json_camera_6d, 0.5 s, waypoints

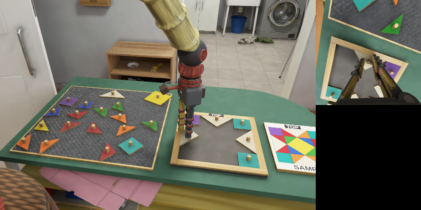R 98 82 857, 1 84 55, -21 -53 82, 26. Camera 1430, -1 -84 -55
{"arm": {"position": [0.098, 0.082, 0.857], "rotation": [-0.977, 0.123, -0.176, -0.214, -0.531, 0.820], "gripper": 0.026}}

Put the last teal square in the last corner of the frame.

{"arm": {"position": [0.077, 0.057, 0.835], "rotation": [-0.977, 0.123, -0.175, -0.214, -0.531, 0.820], "gripper": 0.026}}
